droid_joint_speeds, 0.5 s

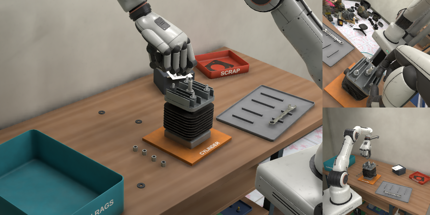R joints -30 40 65 -66 149 120, 539 229 223, 3 -8 -100, -86 -51 1, 12, tips 25 43 155, 25 91 156, 9 61 105, -14 57 94, -30 56 84. Torso joints 508. Base. Camera -661 964 904, 75 -44 -49, -49 -87 2

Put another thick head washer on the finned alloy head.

[-0.05, 0.37, -0.59, -0.63, 0.27, -0.99, 0.91, 0.000, 0.000, 0.000, 0.000, 0.000, 0.000, 0.000, 0.000, 0.000, 0.000, 0.000, 0.000, 0.000, 0.000, 0.000, 0.000, 0.000, 0.000, 0.000]
